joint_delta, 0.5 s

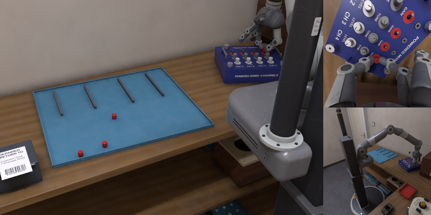R joints 19 55 -14 70 -1 64 -71, 683 -303 898, 4 2 -100, 95 30 5, 10, tips 0 -19 175, 30 108 170, 0 14 177, -30 94 176. Torso joints 787. Base. Camera -567 600 1549, 79 -28 -55, -33 -94 0

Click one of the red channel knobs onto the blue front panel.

R501500500501500499500507t500496500i500501499m500504500r500500500 B500500500
